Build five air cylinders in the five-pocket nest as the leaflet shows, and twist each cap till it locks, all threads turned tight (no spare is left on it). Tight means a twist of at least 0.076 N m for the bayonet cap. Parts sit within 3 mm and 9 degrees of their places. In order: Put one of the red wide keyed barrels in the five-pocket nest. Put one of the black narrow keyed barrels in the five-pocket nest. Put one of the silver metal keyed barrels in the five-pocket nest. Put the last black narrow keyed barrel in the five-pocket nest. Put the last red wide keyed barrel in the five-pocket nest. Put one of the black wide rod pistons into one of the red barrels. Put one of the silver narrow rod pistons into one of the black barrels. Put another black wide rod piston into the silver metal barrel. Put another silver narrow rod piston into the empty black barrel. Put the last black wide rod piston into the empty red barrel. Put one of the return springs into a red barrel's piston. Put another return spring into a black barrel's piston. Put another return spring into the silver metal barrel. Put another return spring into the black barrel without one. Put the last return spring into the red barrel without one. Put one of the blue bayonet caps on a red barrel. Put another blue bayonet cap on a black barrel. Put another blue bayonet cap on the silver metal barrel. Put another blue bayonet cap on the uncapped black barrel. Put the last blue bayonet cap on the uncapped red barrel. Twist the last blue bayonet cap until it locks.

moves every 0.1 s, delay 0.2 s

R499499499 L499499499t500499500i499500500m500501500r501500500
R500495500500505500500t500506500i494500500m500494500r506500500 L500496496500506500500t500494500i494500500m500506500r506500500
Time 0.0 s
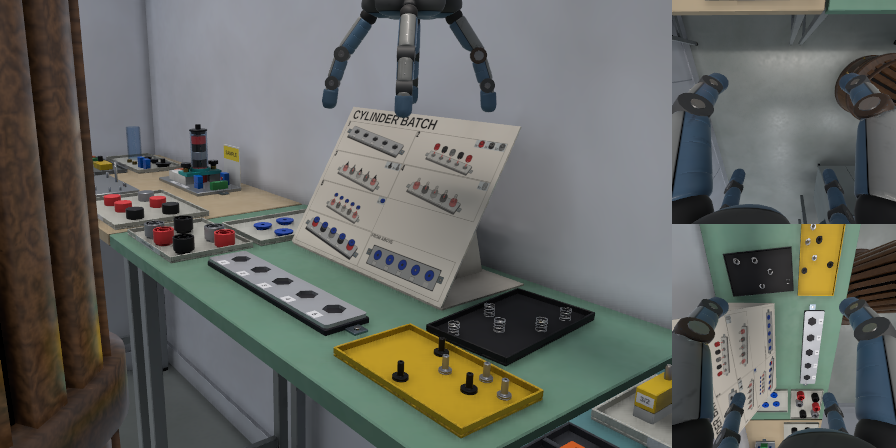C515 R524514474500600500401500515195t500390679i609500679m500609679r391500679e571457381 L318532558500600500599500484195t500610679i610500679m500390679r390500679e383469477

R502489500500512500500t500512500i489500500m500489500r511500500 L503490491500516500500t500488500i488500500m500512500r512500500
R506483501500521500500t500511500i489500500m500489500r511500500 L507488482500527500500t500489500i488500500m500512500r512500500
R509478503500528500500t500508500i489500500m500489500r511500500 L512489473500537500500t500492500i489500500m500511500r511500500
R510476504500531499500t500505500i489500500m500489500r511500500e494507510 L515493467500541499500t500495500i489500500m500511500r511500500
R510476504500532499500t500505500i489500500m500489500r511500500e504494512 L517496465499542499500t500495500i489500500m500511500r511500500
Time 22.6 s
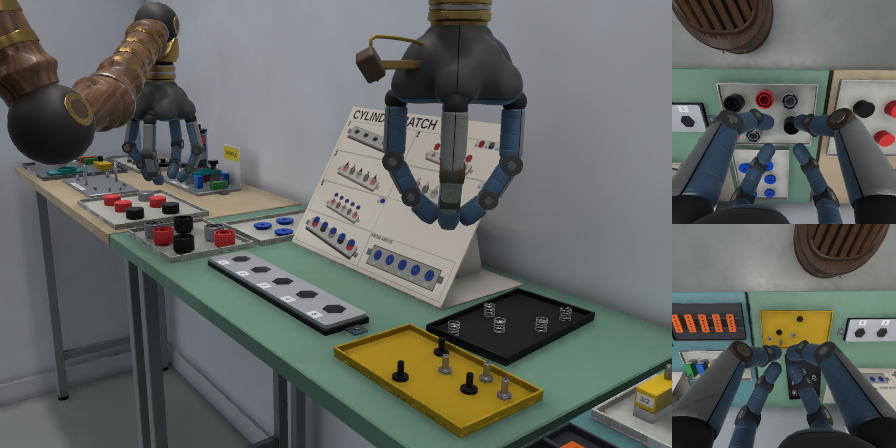C515 R528538407500600500515500599018t500481679i518500678m500519679r482500678e501470307 L414558561500600500401500514047t500533679i533500679m500467679r467500679e402523464

R499499500
hold
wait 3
R498499501
hold
hold
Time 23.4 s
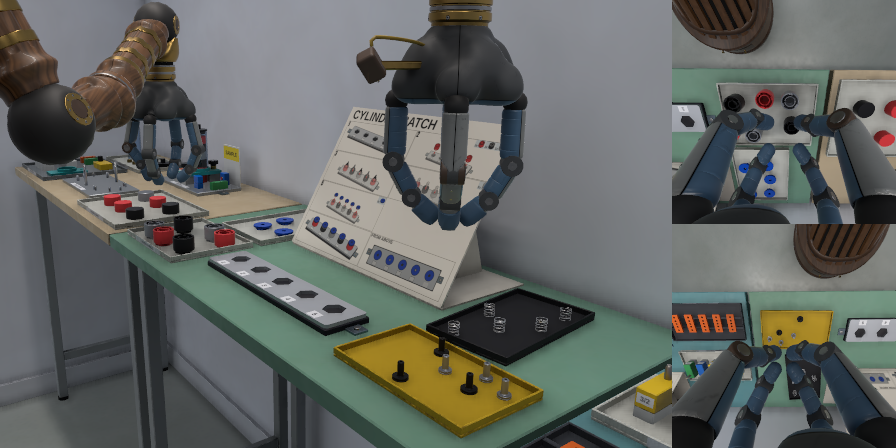C515 R528538407500600500516500599018t500481679i518500678m500519679r482500678e501470307 L414558561500600500401500514047t500533679i533500679m500467679r467500679e402523464

hold
R501510502 L508504495500501500500e515491490
R505522505 L520509489500503500500e530481479
R509533507 L532514482500504500500e538473471
R510540508 L539517478500505500500e541467466
R508538508 L542519476500505500500e532470468
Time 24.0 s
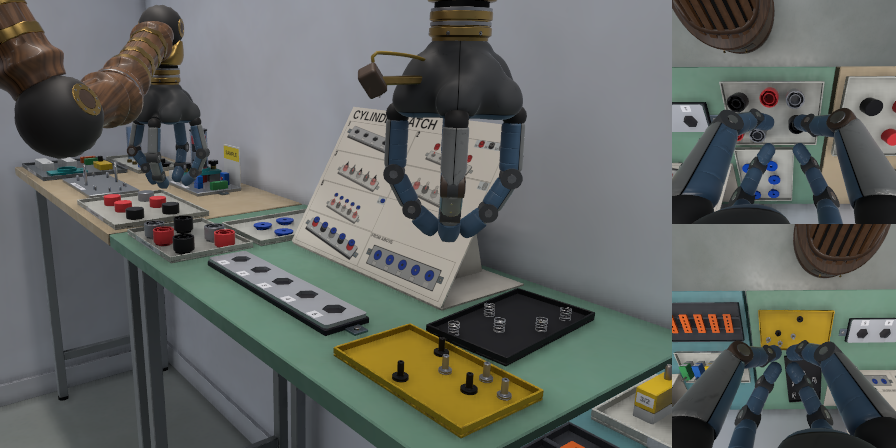C515 R529543409500600500516500599018t500481679i518500678m500519679r482500678e501472309 L419560559500600500401500516047t500533679i533500679m500467679r467500679e409519460

R506531506500499499500 L541520477500505500500e514483475
R503521504 L533520480501506500500e502494482
R500513502 L524520485501505500500
R499506501 L515517491500504500500
R499501501 L507512496500503500500
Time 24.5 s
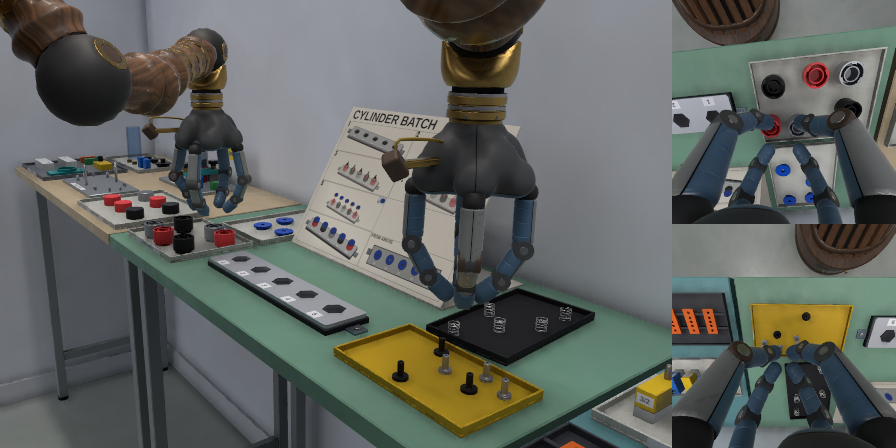C515 R534562412499600500515501599018t500481679i518500678m500519679r482500678e501479315 L441571547500600500403500526047t500533679i533500679m500467679r467500679e421508445

L502506498
hold
L499500500
hold
hold
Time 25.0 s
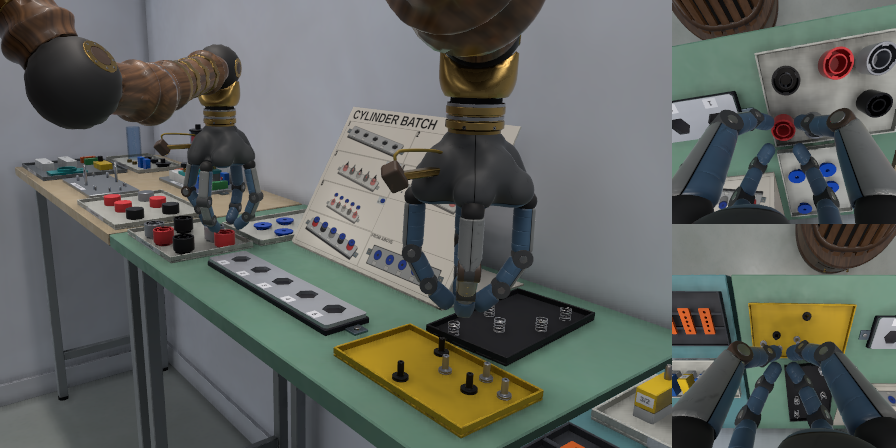C515 R535563412500600500515500599018t500481679i518500678m500519679r482500678e500480315 L445577544500600500405500530047t500533679i533500679m500467679r467500679e419509443

hold
L499499501
L499499502
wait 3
L499507498500501499500
L499514498
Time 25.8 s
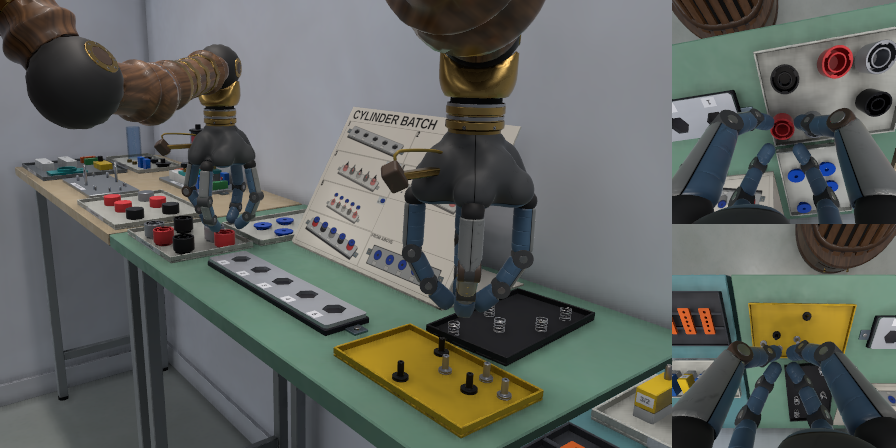C515 R535563412500600500515500599018t500481679i518500678m500519679r482500678e500480315 L445577544500600500405500530047t500533679i533500679m500467679r467500679e420509444

L499514499
L499510499
hold
hold
L498500501
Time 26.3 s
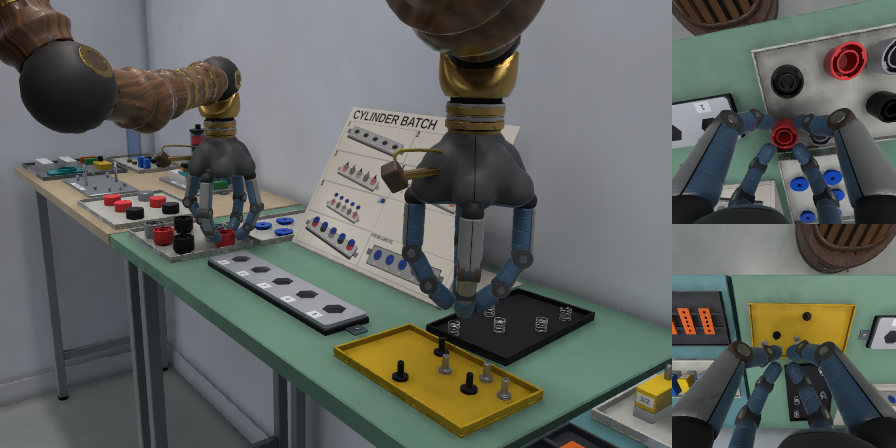C515 R534563412500600500515500599018t500481679i518500678m500519679r482500678e500480315 L446582544500600500405500531047t500533679i533500679m500467679r467500679e418510443

hold
hold
L499499500
hold
L499499499
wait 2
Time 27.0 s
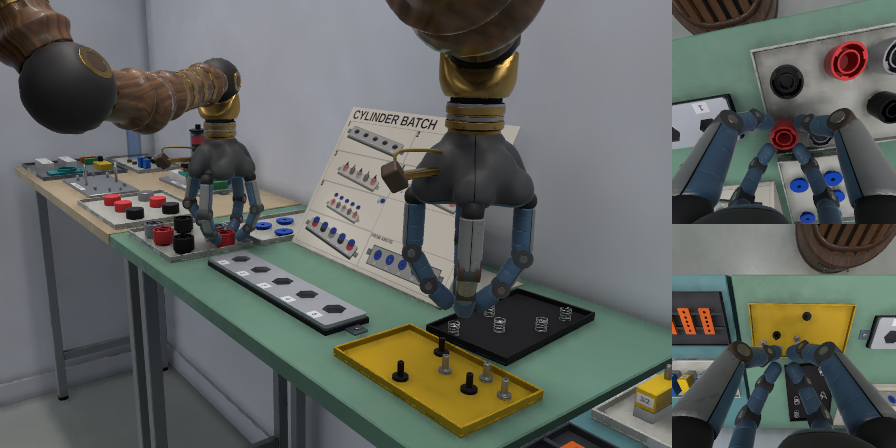C515 R534563412500600500515500599018t500481679i518500678m500519679r482500678e500480315 L446583544500600500405500531047t500533679i533500679m500467679r467500679e417510443

hold
Lt500495500i495500500m500505500r505500500
hold
Lt500495500i495500500m500505500r505500500
Lt500499500i499500500m500501500r501500500
Lt500497498i495500497m500505497r506500497
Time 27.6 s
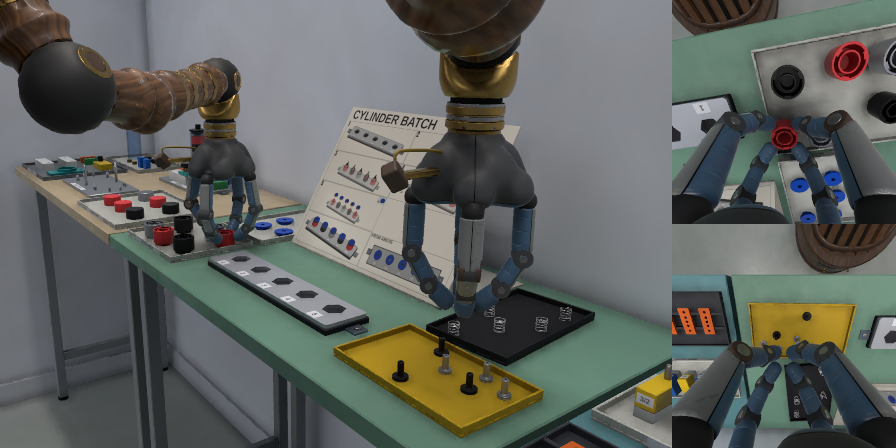C515 R534563412500600500515500599018t500481679i518500678m500519679r482500678e500480315 L446582543500600500405500531039t500529679i529500679m500471679r471500679e417510443

Lt500494497i490500495m500510495r511500495
Lt500492496i488500494m500512494r513500494
Li490500495m500510495r512500494
L499496500m500509496
L499489500r511500495
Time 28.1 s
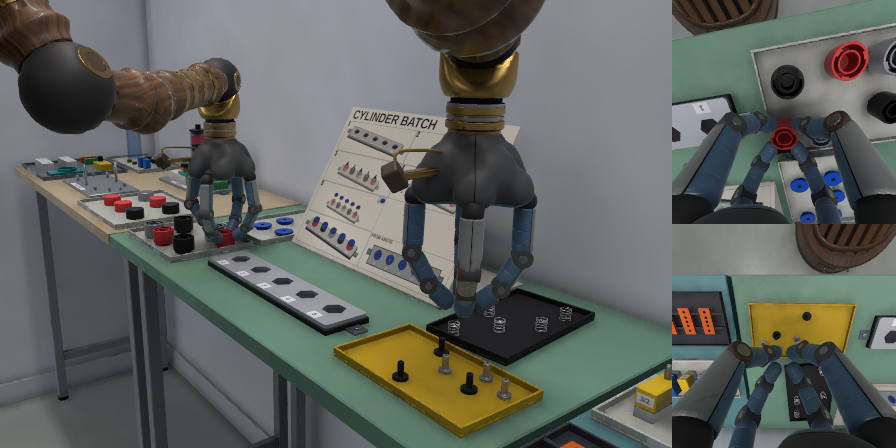C515 R535563412500600500515500599018t500481679i518500678m500519679r482500678e500480315 L446582543500600500405500531035t500528678i527500678m500473678r472500678e417510443

L502483494500497500500e508491494
L506481482500492500500e511485484
L513484469499487500500i489500495m500510495r512500494e510481473
L517491460500482500500t500491496i488500495m500512495r514500494e509477465
L517496459500479500500t500490495i486500493m500514493r515500492e508474464
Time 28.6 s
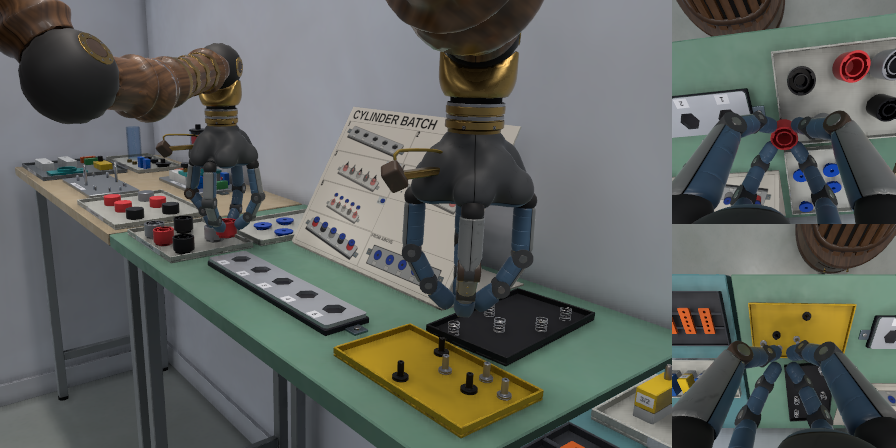C515 R534563413500600500515500599018t500481679i518500678m500519679r482500678e500480315 L448575538501600500403501522035t500528678i527500678m500473678r472500678e420507439

L515498463499478500500t500489495i485500493r516500492
L511499473499480501500
L506500482500484501500
L503499490500490500500
L501499496
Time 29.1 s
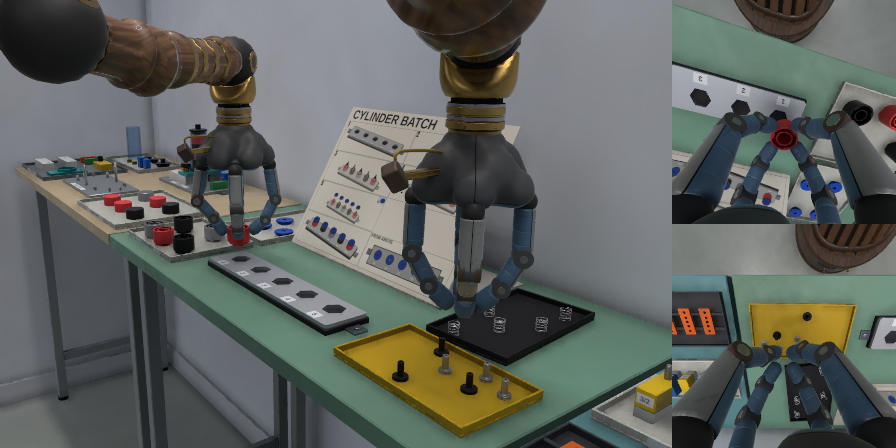C515 R535563412500600500515500599018t500481679i518500678m500519679r482500678e500480315 L457574519500600500401500484034t500527678i527500678m500473677r473500678e424494422

Lt500492496i488501495m500512495r513500494
Lt500494497i490501496m500509496r511500495
hold
Lt500493497
L498501500m499509496
